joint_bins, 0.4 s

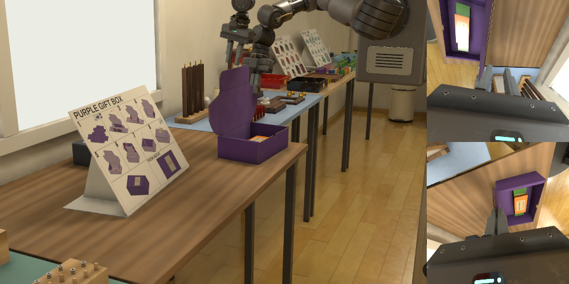R joints 100 25 -118 84 -50 21 65, 599 -153 193, 0 34 -94, -100 1 1, 2. L joints 113 -15 -121 57 -67 28 74, 629 -43 316, 20 0 -98, 98 -1 20, 26. Torso joints 768. Base. Camera -255 1600 546, 49 -83 -27, -86 -51 0

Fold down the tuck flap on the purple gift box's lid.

128 128 128 127 128 129 128 0 126 127 127 126 128 127 127 60 128 128 128 128
